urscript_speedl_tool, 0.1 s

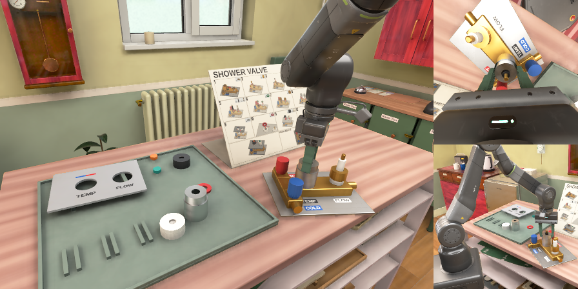R 238 325 561, 0 100 0, -48 0 -88, 48. Base. Camera 418, 1 45 89, 100 -3 0

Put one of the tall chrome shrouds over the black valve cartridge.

speedl(in_tool([0.000, 0.000, 0.000, 0.00, 0.00, 0.00]), a=5)
rq_move(113)
set_base([0.000, 0.000, 0.00])
